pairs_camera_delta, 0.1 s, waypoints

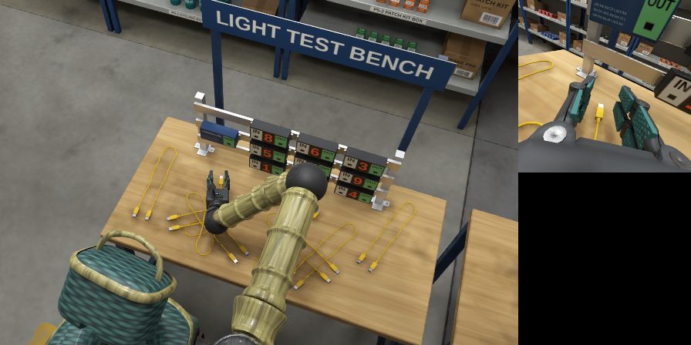R -153 22 1985, -3 -65 76, 100 0 4, 44. Base. Camera 2591, 3 -54 -84

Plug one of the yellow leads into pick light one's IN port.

position x=+2 y=+4 z=+17 rotation rx=+0.0 ry=+0.1 rz=-0.2 grip=-17 | base forward=+0 left=+0 turn_left=+0.0
